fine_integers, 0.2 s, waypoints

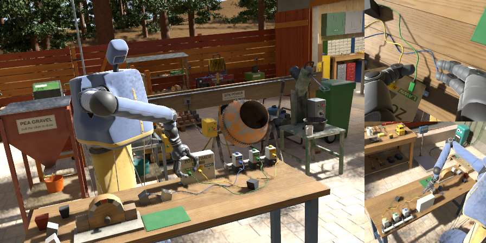R 654 -46 113, 31 13 -94, -24 -95 -21, 45, tips 0 -34 160, 15 34 164, -15 34 164. Base. Camera 1749 -1281 852, -65 72 -25, 75 65 -9
65371,-4623,11293,-29049,4006,-4287,4514,0,-3384,16028,1517,3377,16380,-1517,3383,16376,0,0,0

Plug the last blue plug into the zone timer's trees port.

63196,-9313,11387,-28810,-384,-8353,12004,0,-7433,17606,1517,7329,17817,-1517,7333,17812,-5,-4,1
